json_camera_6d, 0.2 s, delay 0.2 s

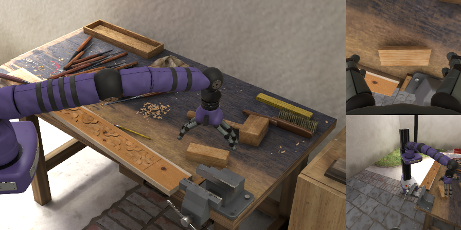R 119 92 1828, -1 82 58, 95 19 -25, 126, tips 18 -95 133, 18 94 134, -18 94 134, -18 -94 133. Camera 1204, 1 -82 -58
{"arm": {"position": [0.119, 0.092, 1.828], "rotation": [0.309, -0.547, 0.778, 0.951, 0.185, -0.247], "gripper": 0.126, "thumb": [0.018, -0.095, 0.133], "index": [0.018, 0.094, 0.134], "middle": [-0.018, 0.094, 0.134], "ring": [-0.018, -0.094, 0.133]}}

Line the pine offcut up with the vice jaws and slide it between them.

{"arm": {"position": [0.120, 0.094, 1.826], "rotation": [0.320, -0.544, 0.776, 0.947, 0.193, -0.256], "gripper": 0.126, "thumb": [0.018, -0.095, 0.133], "index": [0.018, 0.094, 0.133], "middle": [-0.018, 0.095, 0.133], "ring": [-0.018, -0.095, 0.133]}}
